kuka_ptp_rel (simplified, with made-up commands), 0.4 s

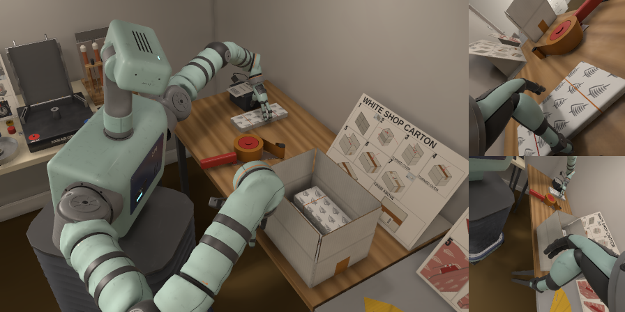R joints 89 62 -45 112 -103 106 130, 422 -118 293, 0 -21 -98, 0 98 -21, 53, tips 13 6 104, 18 72 105, 4 72 105. L joints 44 98 -114 44 -6 92 21, 247 709 37, -2 1 -100, -72 70 2, 81, tips 13 18 99, 18 -94 102, 3 -97 101. Torso joints 201. Base. Camera 541 -703 997, -21 74 -64, 96 27 0

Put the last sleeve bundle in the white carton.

R: PTP_REL {A1 -0.04, A2 0.05, A3 0.03, A4 0.04, A5 0.02, A6 -0.01, A7 -0.01}
R: GRIP(52.5)
L: PTP_REL {A1 -3.04, A2 -3.46, A3 0.32, A4 -3.39, A5 2.57, A6 0.56, A7 -1.34}
